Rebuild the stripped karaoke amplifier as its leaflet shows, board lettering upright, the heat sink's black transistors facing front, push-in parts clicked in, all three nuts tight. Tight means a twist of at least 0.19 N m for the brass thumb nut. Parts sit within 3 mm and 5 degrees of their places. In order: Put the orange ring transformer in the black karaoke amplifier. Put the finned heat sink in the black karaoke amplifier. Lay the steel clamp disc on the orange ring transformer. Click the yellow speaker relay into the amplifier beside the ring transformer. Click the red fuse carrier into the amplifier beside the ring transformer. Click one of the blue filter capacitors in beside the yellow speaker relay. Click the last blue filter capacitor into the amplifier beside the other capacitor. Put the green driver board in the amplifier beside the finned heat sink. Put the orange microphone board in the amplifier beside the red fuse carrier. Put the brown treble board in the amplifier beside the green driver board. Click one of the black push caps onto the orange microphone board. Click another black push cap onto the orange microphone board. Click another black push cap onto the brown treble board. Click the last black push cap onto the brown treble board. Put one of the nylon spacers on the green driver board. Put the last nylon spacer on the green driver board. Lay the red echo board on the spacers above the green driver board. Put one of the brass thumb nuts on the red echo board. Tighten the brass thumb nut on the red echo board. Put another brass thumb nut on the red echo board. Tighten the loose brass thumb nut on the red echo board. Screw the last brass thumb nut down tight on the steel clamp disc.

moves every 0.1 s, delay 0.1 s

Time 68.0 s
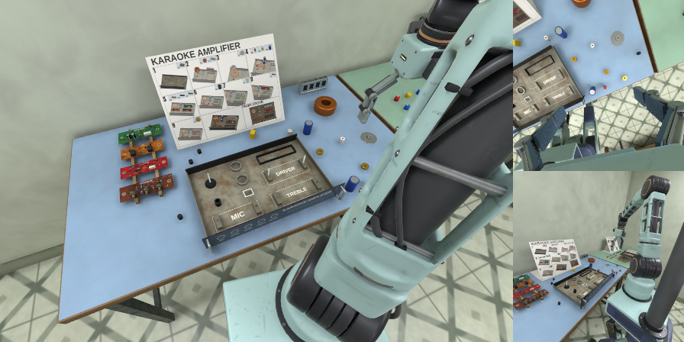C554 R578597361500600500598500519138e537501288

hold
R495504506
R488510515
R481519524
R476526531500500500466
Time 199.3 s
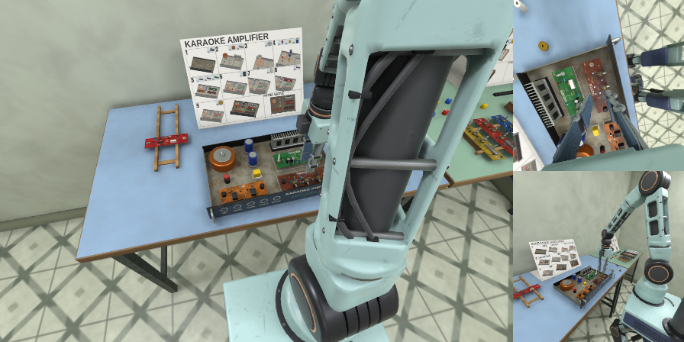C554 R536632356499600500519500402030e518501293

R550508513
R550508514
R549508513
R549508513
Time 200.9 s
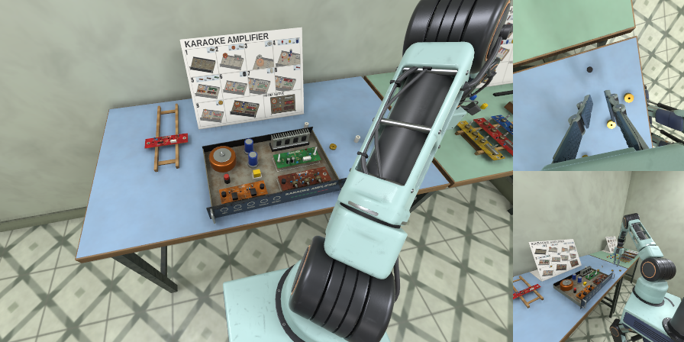C554 R624645378500600499519499402030e559535330

R532505508
R521503506
R510502503
R503501501
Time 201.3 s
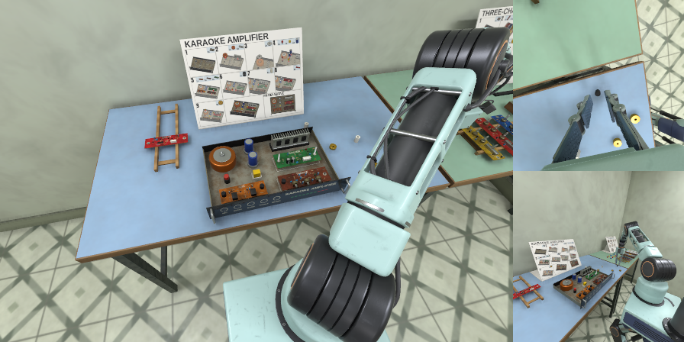C554 R636647381500600500519500402030e569547332

hold
hold
R500507500
R500514500
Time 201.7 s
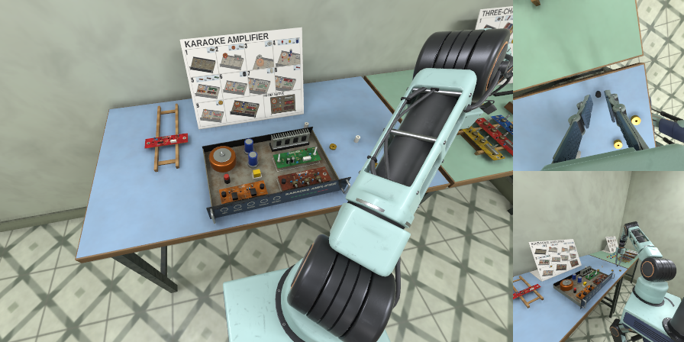C554 R636647381501600500519500402030e570547332

R500515500
R500510500
R500506500
R500504500
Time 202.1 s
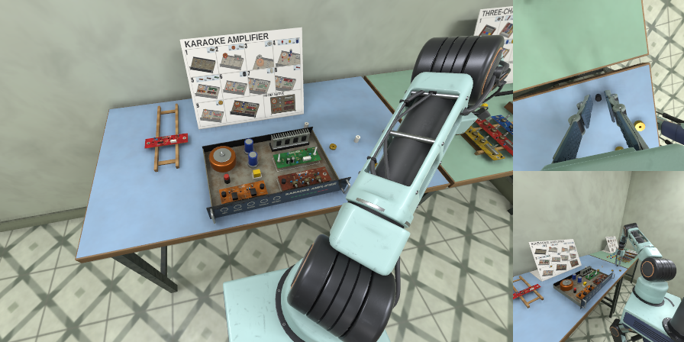C554 R636653381500600500519500402030e570550333

R500502500
hold
R500500500500501500470
hold
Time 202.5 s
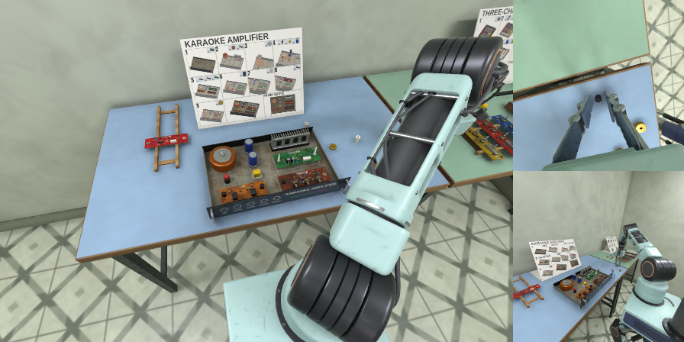C554 R636653381500600500519500402030e570550333

R500501500500500500500
hold
hold
hold
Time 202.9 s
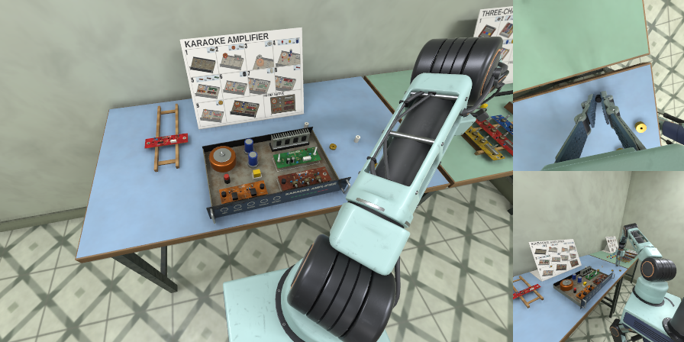C554 R636653381501600500518500402013e570550333

R498499500
R489493497
R478487494
R464486490
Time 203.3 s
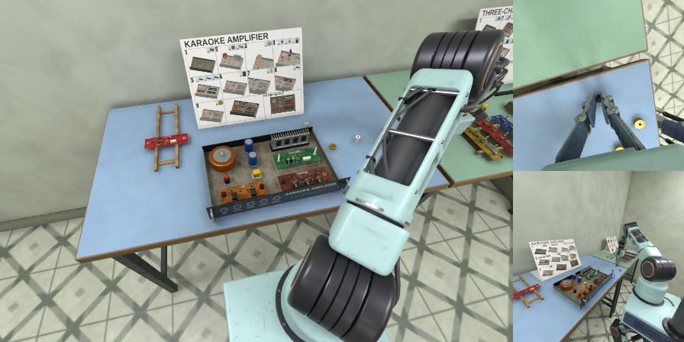C554 R633652380500600500518500402013e569548332

R453489487
R447491486
R447493485
R449494486
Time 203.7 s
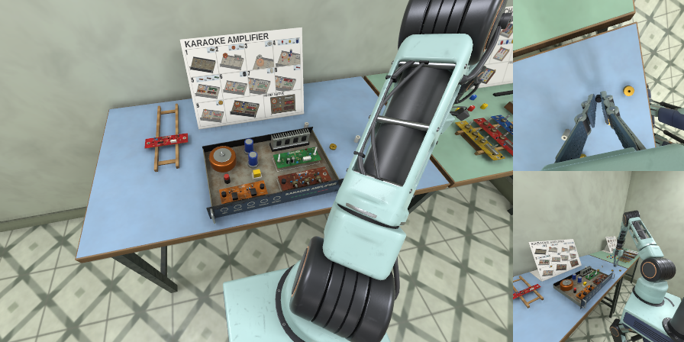C554 R612647375501600501518501402013e555532329

R448493486
R447493486
R447494486
R448494486
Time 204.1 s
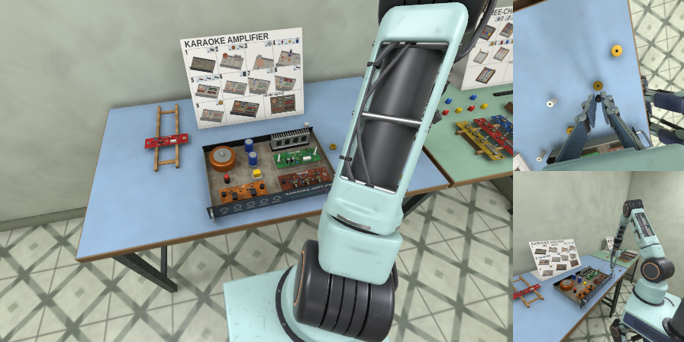C554 R589644369501600501518501402013e541520323

R449493486
R448493485
R448494485
R453497487
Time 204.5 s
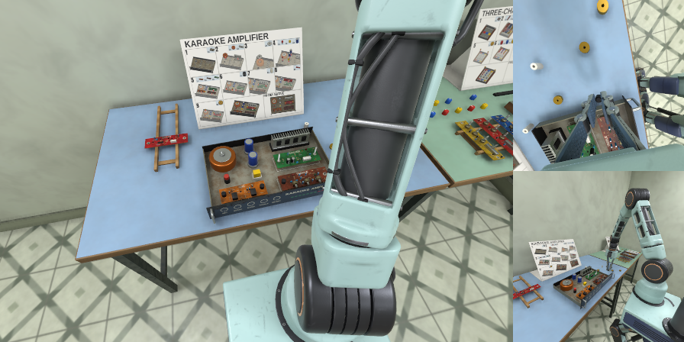C554 R566642363501600501518500402013e529511314

R461499489
R474503493
R485505496
R494505499
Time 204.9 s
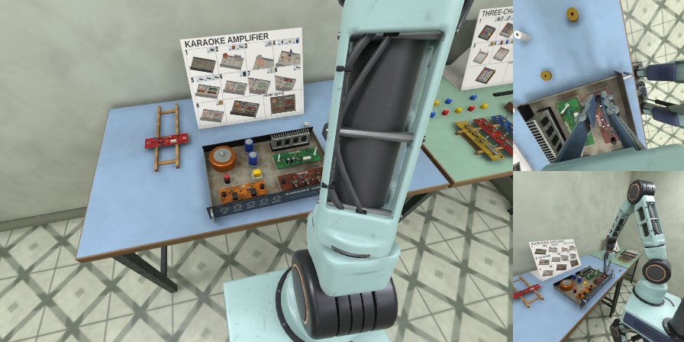C554 R551642359501600500518500402013e522507308

R499502500
hold
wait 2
R501501500
R501503501
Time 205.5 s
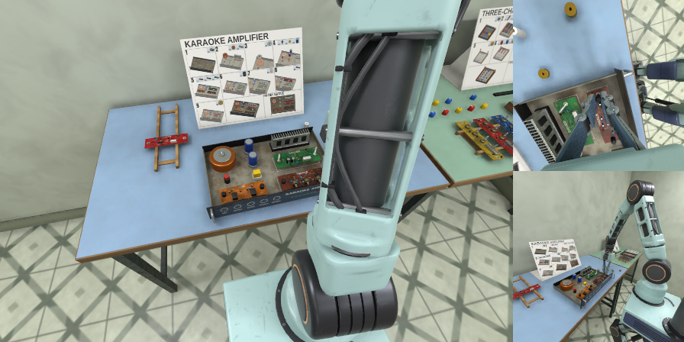C554 R550643359500600500518500402013e522507308

R501504501
R500503500
R500503500
R500504500
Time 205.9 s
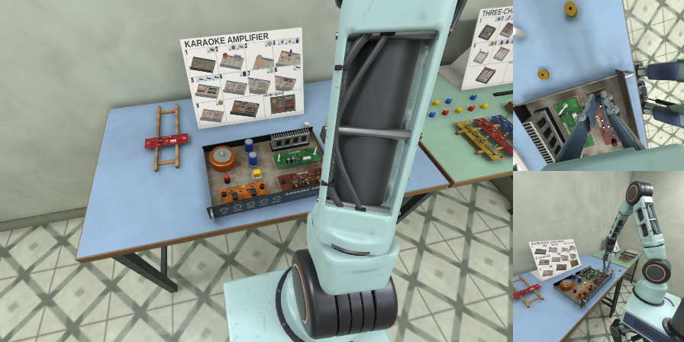C554 R551644359500600500518500402013e522508309

R500505500
R501505500
R501506500
R501506500
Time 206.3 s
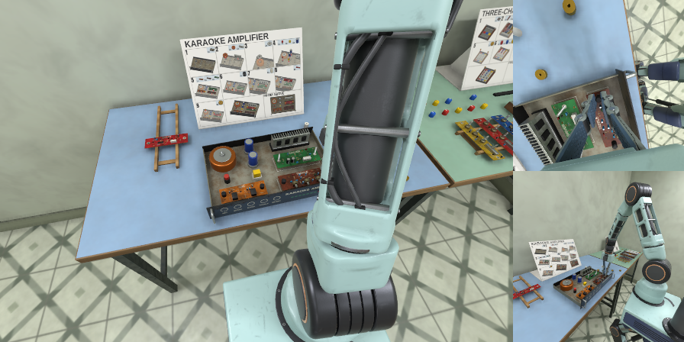C554 R551646359500600500518500402013e522509311

R501506500
R501508500
hold
hold
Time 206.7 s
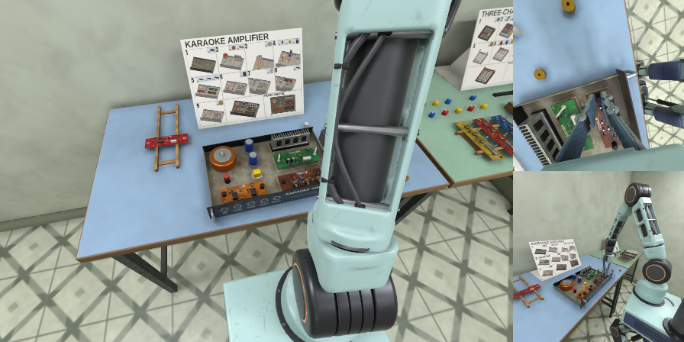C553 R551647359500600501518501402013e523509312

R501504500
R500500500500499500510
R500500500500499500508
R500500500500500500500
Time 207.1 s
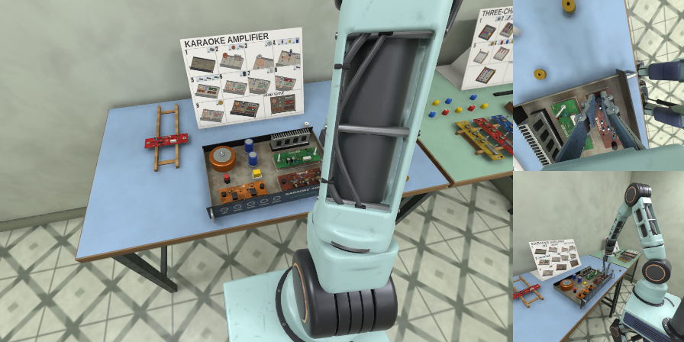C554 R551646359500600500519501402016e522509311

hold
R500497500
R501486501
R505476503
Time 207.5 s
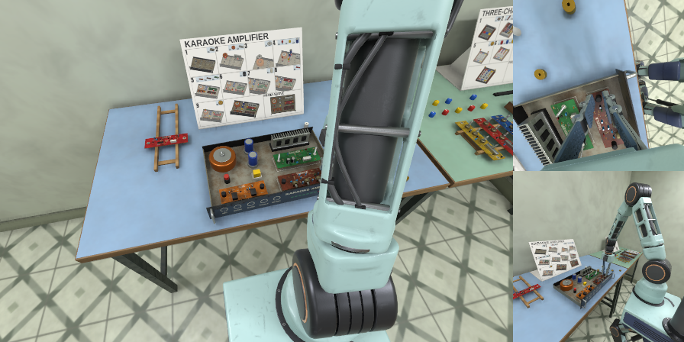C554 R551645359500600500518500402021e522509310

R516475510
R528481520500500500511
R535493528
R536505532
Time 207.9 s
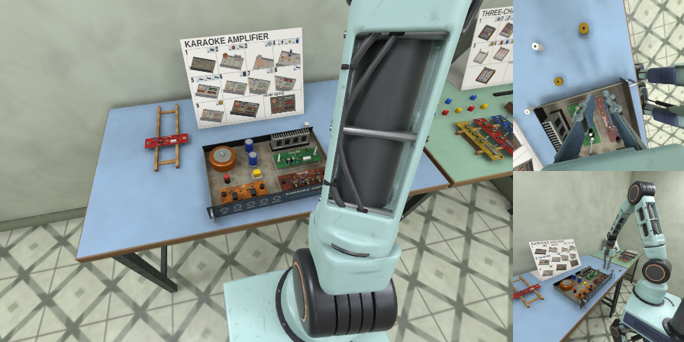C554 R559636365500600501518501402023e524507308

R534511536500501500500
R532511539
R530510540
R529510540
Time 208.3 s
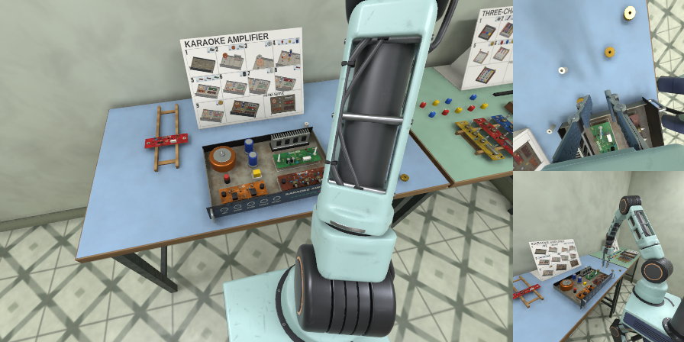C554 R574640381499600500518500402032e531518323

R528510539
R525509535501500499500
R519507526
R512505517
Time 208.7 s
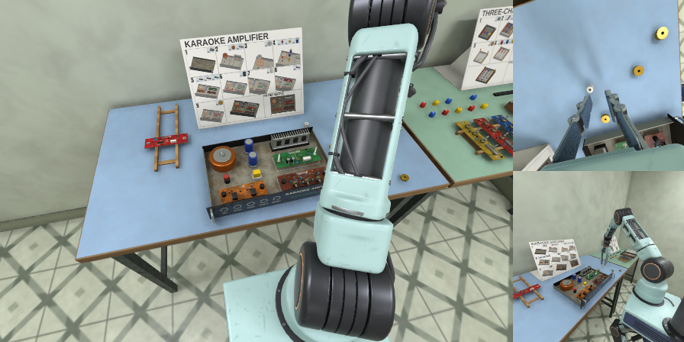C554 R586644396500600499518499402032e539531335

R505502509
hold
hold
hold
